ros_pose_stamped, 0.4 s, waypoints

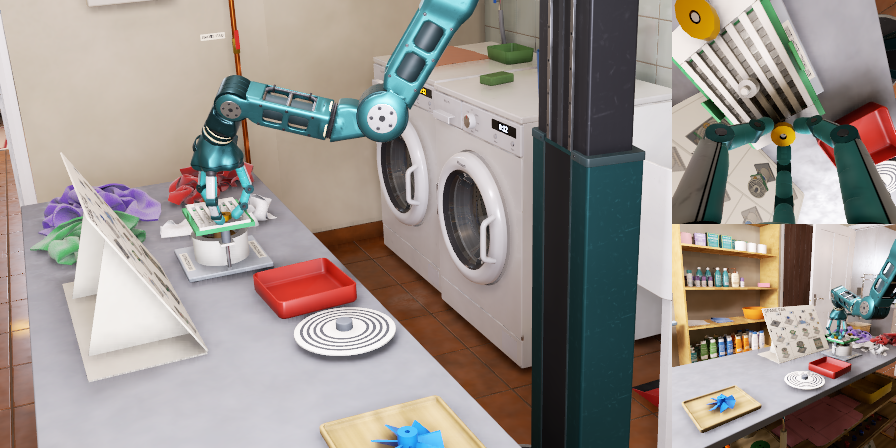R 538 -174 944, 0 0 -100, -59 81 0, 28, tips 0 -23 152, 19 11 152, -20 11 152. Base. Camera 625 1483 1514, -17 -92 -35, -98 20 -7
pose: {position: {x: 0.5379, y: -0.1736, z: 0.9442}, orientation: {x: 0.309, y: -0.951, z: -0.002, w: 0.001}}
gripper: {position: 0.0283}
thumb: {thumb_x: 0.0000, thumb_y: -0.0229, thumb_z: 0.1521}
index: {index_x: 0.0187, index_y: 0.0108, index_z: 0.1519}
middle: {middle_x: -0.0198, middle_y: 0.0114, middle_z: 0.1517}
base: {forward: 0.0000, left: 0.0000, turn_left: 0.000}

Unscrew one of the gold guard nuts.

pose: {position: {x: 0.5394, y: -0.1727, z: 0.9440}, orientation: {x: -0.132, y: -0.991, z: 0.000, w: -0.002}}
gripper: {position: 0.0299}
thumb: {thumb_x: 0.0000, thumb_y: -0.0231, thumb_z: 0.1520}
index: {index_x: 0.0202, index_y: 0.0115, index_z: 0.1514}
middle: {middle_x: -0.0202, middle_y: 0.0121, middle_z: 0.1509}
